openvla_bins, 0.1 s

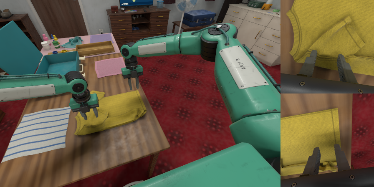R -36 -38 708, 8 85 52, 95 -22 22, 29. L -246 112 600, 1 74 67, 95 -21 22, 42. Base. Head -18 46. Camera 570, 0 -70 -72

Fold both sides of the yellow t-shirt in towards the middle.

127 127 132 124 129 127 68 124 115 139 125 129 127 82 128 128 128 128 128
